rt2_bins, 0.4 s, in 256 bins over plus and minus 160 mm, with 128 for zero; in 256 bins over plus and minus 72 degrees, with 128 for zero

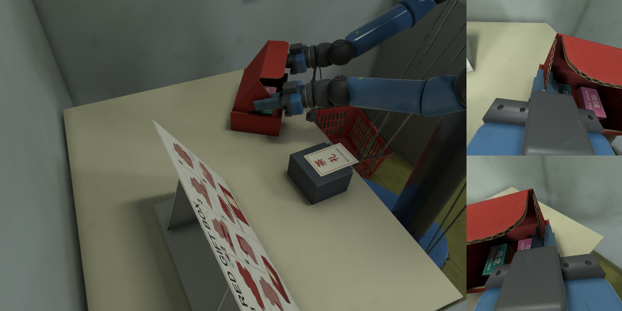R 480 -99 906, 95 -2 -31, -3 -100 -2, 6. L 476 108 906, 95 3 -31, 4 -100 1, 6. Base. Camera 378 922 1537, 14 -68 -72, -98 -21 0

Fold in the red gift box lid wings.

0 123 129 118 128 111 128 211 123 127 118 128 111 128 245 128 128 128
